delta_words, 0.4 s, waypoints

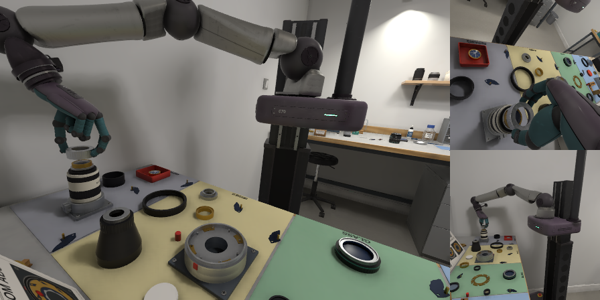R -310 133 431, -10 99 -3, 97 11 22, 44, tips 15 15 125, 24 75 125, 6 75 125, -10 43 56, -22 42 51. Base. Camera 281, 2 26 97, 100 -6 0

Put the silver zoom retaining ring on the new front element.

R left 5 down 8 tipaway 1 ccw 11 close 15t502523496i499489498m500489497r500500500l500500500
